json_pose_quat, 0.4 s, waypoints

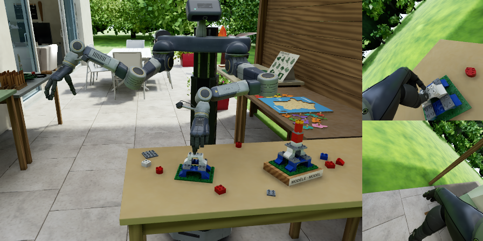R 562 -540 297, 0 0 -100, 91 -41 0, 96, tips 15 -12 123, 21 106 124, 4 106 125, -13 107 122, -28 104 102. L 591 109 114, 4 0 -100, -99 -10 -4, 0, tips 15 -36 125, 16 -59 126, 6 -43 74, -10 -40 66, -22 -39 60. Base. Camera 1654 354 632, -91 -26 -33, -28 96 0
{"right": {"position": [0.562, -0.540, 0.297], "rotation": [0.002, 0.839, 0.544, 0.000], "gripper": 0.096, "thumb": [0.015, -0.012, 0.123], "index": [0.021, 0.106, 0.124], "middle": [0.004, 0.106, 0.125], "ring": [-0.013, 0.107, 0.122], "little": [-0.028, 0.104, 0.102]}, "left": {"position": [0.591, 0.109, 0.114], "rotation": [0.012, -0.743, 0.670, -0.013], "gripper": 0.000, "thumb": [0.015, -0.036, 0.125], "index": [0.016, -0.059, 0.126], "middle": [0.006, -0.043, 0.074], "ring": [-0.010, -0.040, 0.066], "little": [-0.022, -0.039, 0.060]}, "base": [0.000, 0.000, 0.000]}

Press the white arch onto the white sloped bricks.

{"left": {"position": [0.591, 0.109, 0.108], "rotation": [0.009, -0.743, 0.670, -0.010], "thumb": [0.015, -0.036, 0.124], "index": [0.016, -0.058, 0.126], "middle": [0.007, -0.044, 0.075], "little": [-0.021, -0.038, 0.060]}}
